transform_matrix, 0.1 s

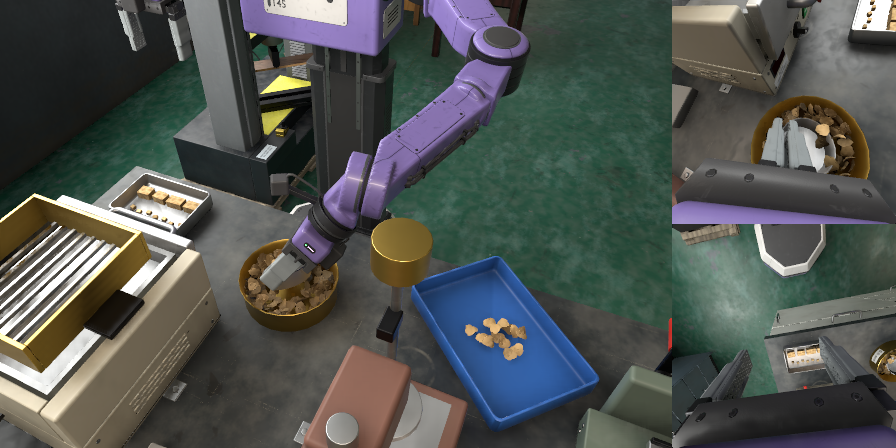R 429 -133 246, 0 0 -100, 0 100 0, 94. L 690 228 67, 38 -55 -74, -93 -20 -32, 8. Camera 1101 538 668, -64 -32 -70, -42 91 -3
right matrix: -1.000 0.000 0.002 0.429 0.000 1.000 0.001 -0.133 -0.002 0.001 -1.000 0.246; gripper: 0.094
left matrix: -0.032 -0.926 0.377 0.690 -0.810 -0.197 -0.552 0.228 0.585 -0.323 -0.744 0.067; gripper: 0.008

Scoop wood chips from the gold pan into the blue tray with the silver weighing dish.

right matrix: -1.000 0.000 0.001 0.429 0.000 1.000 0.001 -0.133 -0.001 0.001 -1.000 0.246
left matrix: 0.154 -0.923 0.353 0.698 -0.634 -0.366 -0.681 0.244 0.758 -0.119 -0.641 0.073; gripper: 0.006
